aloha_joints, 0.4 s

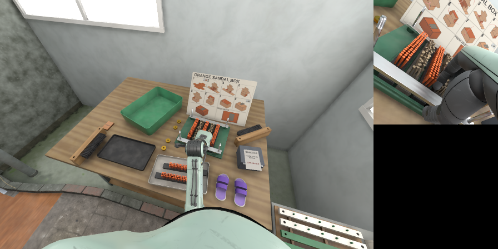R joints -26 4 116 -17 -75 17, 581 195 50, 19 -1 -98, 98 10 19, 22, tips 19 27 149, 20 85 150, 8 52 89, -13 48 80. Torso joints 605. Base. Head 28 48. Camera 100 37 784, 59 31 -74, 47 -88 0
[-0.455, 0.061, 2.031, -0.291, -1.304, 0.302, 0.19, 0.019, 0.027, 0.149, 0.020, 0.085, 0.150, 0.008, 0.052, 0.089, -0.013, 0.048, 0.080, 0.605, 0.000, 0.000, 0.000, 0.488, 0.837]

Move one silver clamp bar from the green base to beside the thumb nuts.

[-0.454, 0.052, 2.002, -0.294, -1.271, 0.312, 0.19, 0.020, 0.027, 0.149, 0.019, 0.084, 0.150, 0.008, 0.053, 0.089, -0.013, 0.048, 0.080, 0.605, 0.000, 0.000, 0.000, 0.487, 0.837]
